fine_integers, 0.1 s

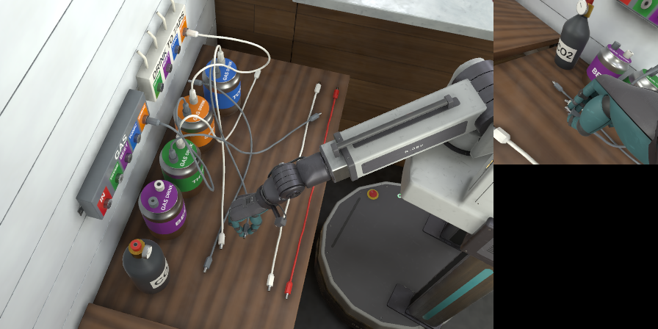R 427 462 865, -14 16 -98, 88 47 -5, 9, tips 13 34 122, 23 56 121, 6 60 123, -8 28 64, -18 31 56. Base. Camera 150 905 2155, 26 -42 -87, -85 -53 0
42650,46195,86546,-15102,-25187,-980,898,1286,3394,12187,2333,5619,12145,604,5966,12305,-814,2833,6371,-1754,3087,5647,0,0,0

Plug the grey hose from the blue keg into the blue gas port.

42126,46704,81671,-13026,-27142,-1429,0,1573,5478,11322,2159,4887,11955,535,4750,11711,-851,2856,6227,-1651,3104,5746,20,11,-1
